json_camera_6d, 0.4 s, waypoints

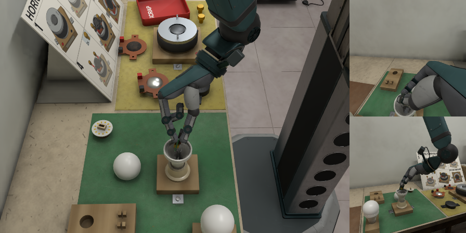R 6 37 738, 0 99 11, -99 -1 13, 0, tips 18 37 125, 17 52 125, 6 45 63. Camera 736, 0 -64 -77
{"arm": {"position": [0.006, 0.037, 0.738], "rotation": [-0.128, 0.112, -0.985, -0.992, -0.013, 0.127], "gripper": 0.000, "thumb": [0.018, 0.037, 0.125], "index": [0.017, 0.052, 0.125], "middle": [0.006, 0.045, 0.063]}}

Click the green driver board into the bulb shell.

{"arm": {"position": [0.004, 0.041, 0.739], "rotation": [-0.215, 0.190, -0.958, -0.974, 0.033, 0.225], "gripper": 0.000, "thumb": [0.017, 0.044, 0.123], "index": [0.018, 0.045, 0.123], "middle": [0.006, 0.045, 0.063]}}
